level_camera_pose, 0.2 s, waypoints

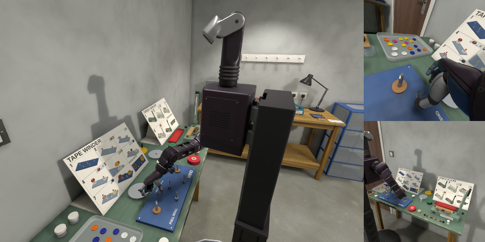R -131 626 612, 6 95 -32, -97 -3 -25, 27, tips 13 13 91, 13 67 91, 5 37 61, -8 34 55, -18 33 49. Base. Camera 686, 0 38 93, 100 -1 0
R467657403506595468403497475027t500500500i500500500m500500500r500500500l500500500 B500500500

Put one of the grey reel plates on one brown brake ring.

R459656411504598481406497466030t500498500i499502500m500500501l500500501
